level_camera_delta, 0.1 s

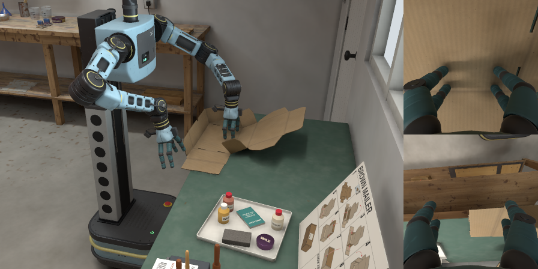R -105 810 1377, 30 95 -8, 30 -2 95, 112, tips 19 -66 131, 19 66 131, -19 66 131, -19 -66 131. L 145 841 1658, 4 100 -1, 29 0 96, 75, tips 19 46 131, 19 -45 131, -19 -45 131, -19 45 131. Base. Camera 1619, 0 46 89, 100 -1 0

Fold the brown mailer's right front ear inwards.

R473516544500499513500t500501500i500500500m500500500r500500500 L499510500499500499485t499493500i500498501m500500500r500501500 B500500500
